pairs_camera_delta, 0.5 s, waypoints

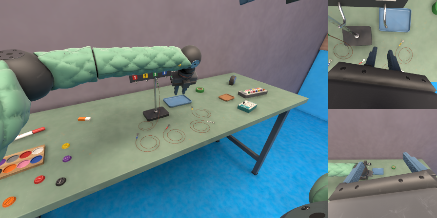R 274 -331 431, -39 -29 87, 86 -45 24, 110. L 79 -86 752, -10 54 84, 97 -12 19, 30. Camera 1320, 0 -85 -52

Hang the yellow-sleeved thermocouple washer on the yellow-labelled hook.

R: position x=+0 y=+0 z=-1 rotation rx=+0.1 ry=+0.0 rz=+0.0 | L: position x=+85 y=+50 z=+97 rotation rx=+10.9 ry=+19.5 rz=+12.1
